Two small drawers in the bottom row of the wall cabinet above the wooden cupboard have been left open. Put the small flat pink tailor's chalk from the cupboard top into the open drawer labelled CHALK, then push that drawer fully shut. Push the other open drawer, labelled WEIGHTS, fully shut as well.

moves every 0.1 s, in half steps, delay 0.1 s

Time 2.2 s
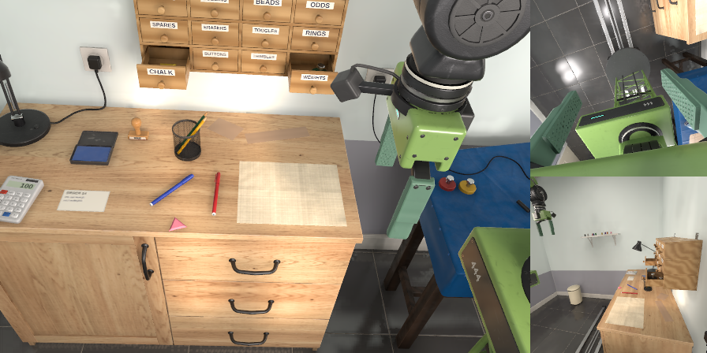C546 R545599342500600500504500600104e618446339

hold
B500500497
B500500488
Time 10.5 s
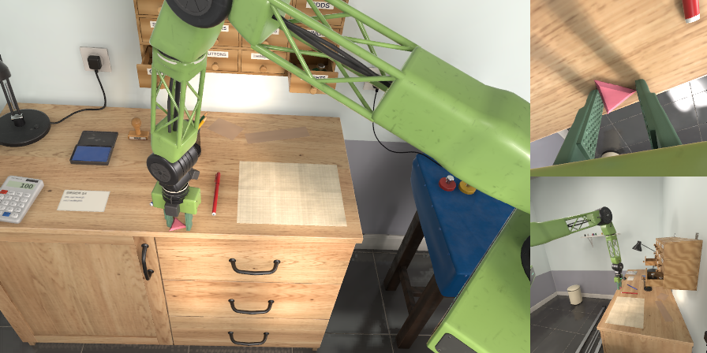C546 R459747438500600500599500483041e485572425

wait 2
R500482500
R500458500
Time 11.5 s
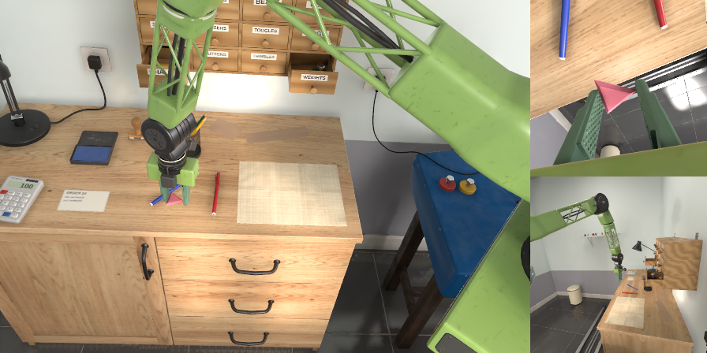C546 R458721441499600500599501485041e493549422

R486390531499492498500
R487392533500492500500
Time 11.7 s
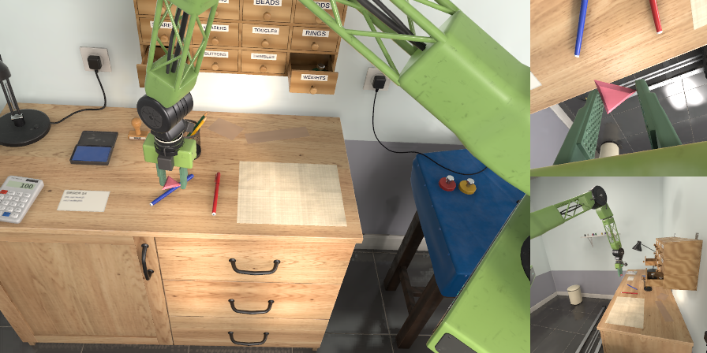C546 R457709444500600500599500487041e497539421

R487394539500494500500
R487394546502494499500
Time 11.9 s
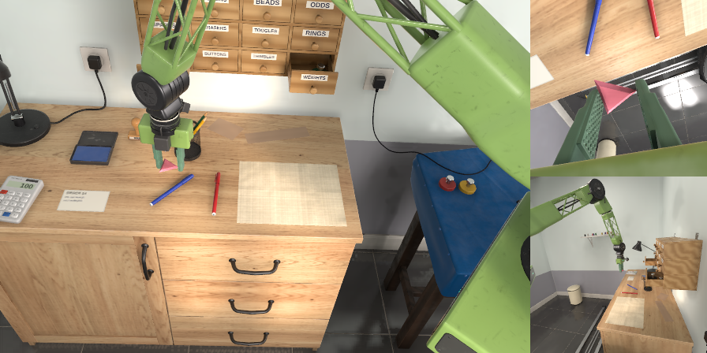C546 R455697447500600500600500490041e502531421

R484400553502494499500
R484404559504494499500
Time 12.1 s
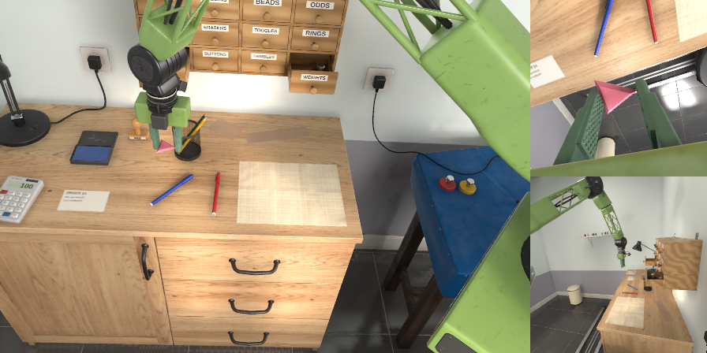C546 R454686452500600501600500492041e507524421

R484412572506494498500
R485422584506494500500
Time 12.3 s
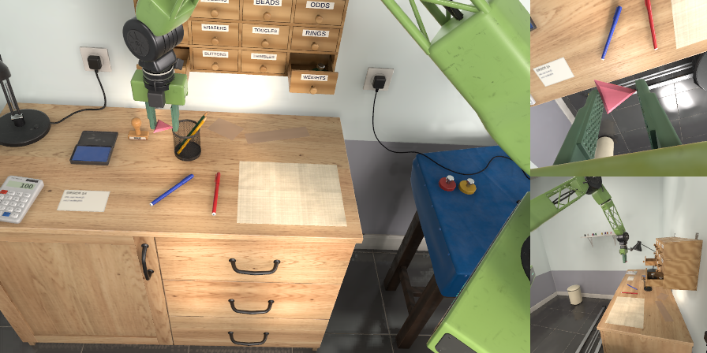C546 R452675458500600502600500495041e511519421

R485438596508494500500
R483454605511494501500
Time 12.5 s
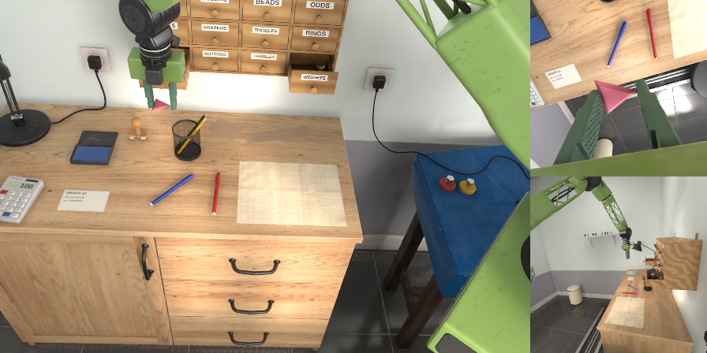C546 R450667467500600504600500497041e515517423

R483476611513496500500
R484492615513498500500
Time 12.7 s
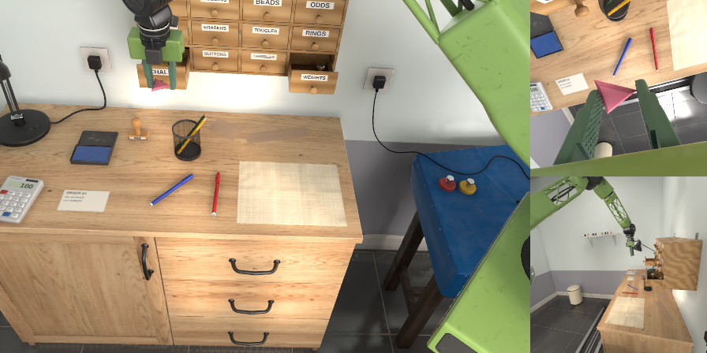C546 R449661478500600507600500499041e517517427

R485504619513498500500
R486510615513496500500
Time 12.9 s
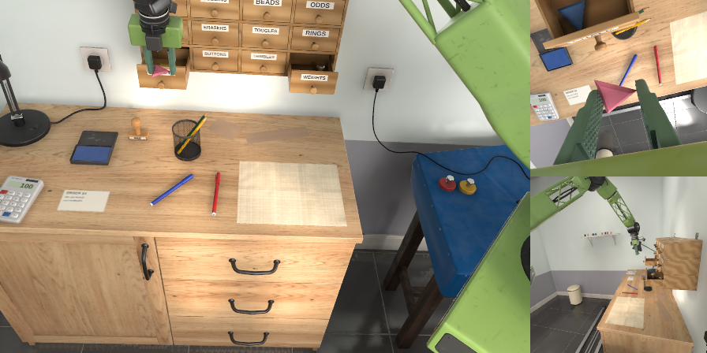C546 R447660490500599512600500500041e517521432

R487510598513498500500
R491508576511498501500
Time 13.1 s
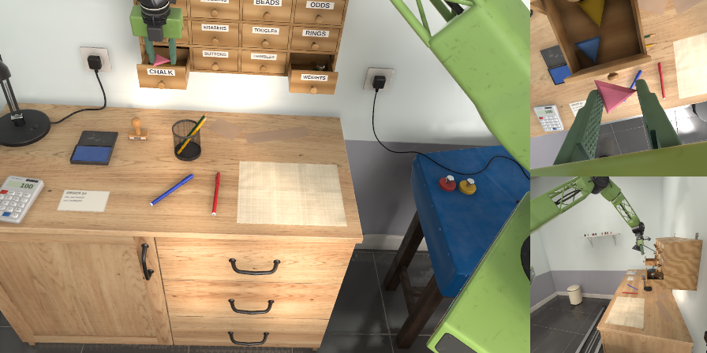C546 R445661503500599515600500501041e517526437

R494506550
R498504528504500501500
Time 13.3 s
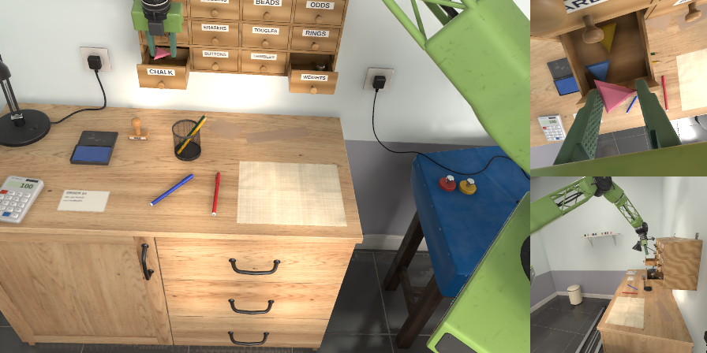C546 R444661511500598519600500502041e517530441

R497502511
hold
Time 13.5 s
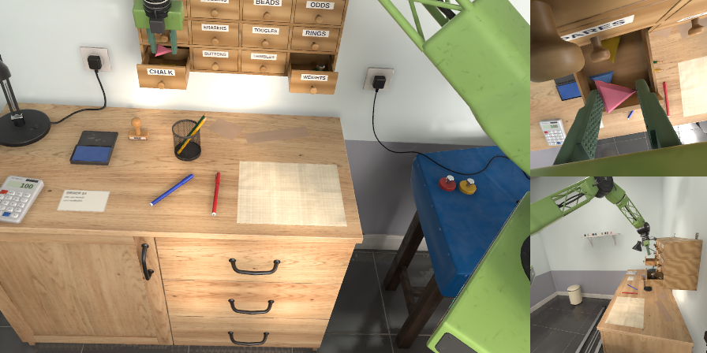C546 R444662515499598520600500502041e517532443

hold
hold
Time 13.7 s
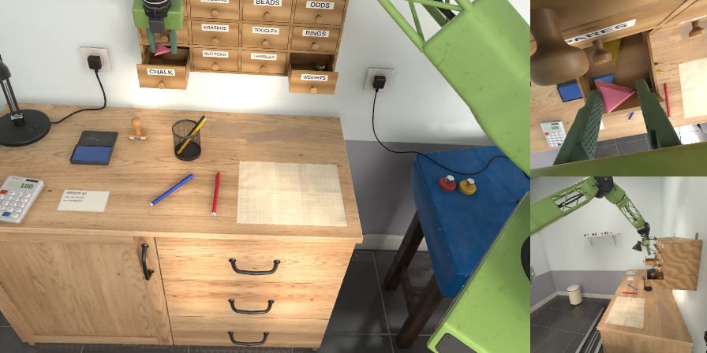C546 R444662515499598521600500502041e517532443

R500518500
R501540502
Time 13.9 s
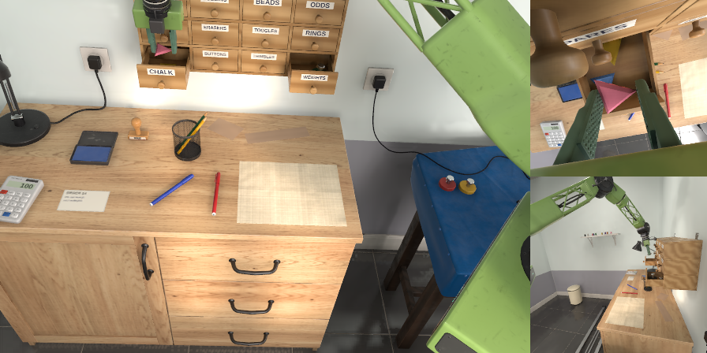C546 R444662515499598521600500502041e517532443

R499564504
R501572502
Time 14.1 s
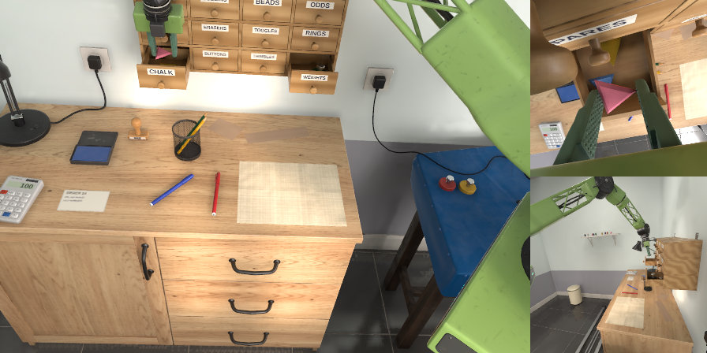C546 R444666515499598521600500502041e516534444

R500564500
R499548498
